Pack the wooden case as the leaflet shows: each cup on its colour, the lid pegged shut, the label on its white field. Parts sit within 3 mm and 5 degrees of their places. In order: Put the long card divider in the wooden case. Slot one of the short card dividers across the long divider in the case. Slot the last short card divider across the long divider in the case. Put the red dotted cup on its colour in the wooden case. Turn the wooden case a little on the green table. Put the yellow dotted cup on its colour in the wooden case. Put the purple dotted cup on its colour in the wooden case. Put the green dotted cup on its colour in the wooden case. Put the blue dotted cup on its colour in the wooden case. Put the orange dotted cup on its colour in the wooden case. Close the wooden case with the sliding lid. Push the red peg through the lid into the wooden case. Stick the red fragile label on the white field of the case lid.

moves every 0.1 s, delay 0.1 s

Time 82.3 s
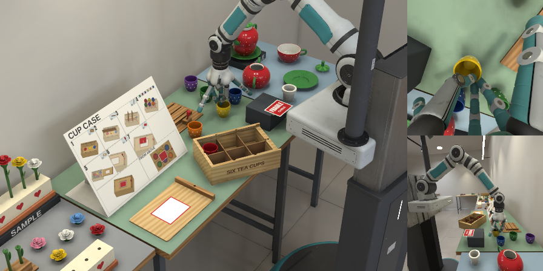C536 R517844778500600500446500584003t500491647i612464630m506507650r493507647l388463630e568704733

R504465469501466501500i493502506l507502506
R505470461501463501500t500511493i494502505r507490493l506502505
R505476456500462501500i494502505m493492494l506502505
R505482454500462501500i494502504l506502505
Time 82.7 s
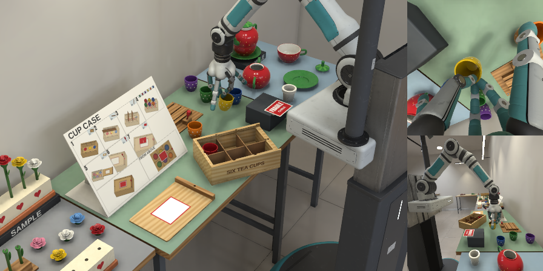C536 R518830767498600502414498552001t500493647i606466636m506507647r494507647l394465635e573692723

R506485453500463501500
R506488452500463501500
R506489452499462501500t500512493i496501502m493493494r508490493
R505491452499462501500i494502503m493493495
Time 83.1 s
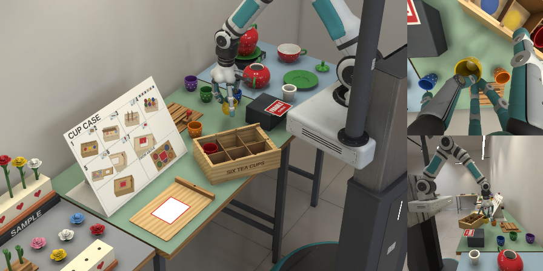C536 R520824747496600501400496499001t500493647i599468640m507507647r494507647l400467640e578683712

R505492452499462502500
R506494451498463502500i494502503
R506497451498463501500i494502503
R505504452499462501500
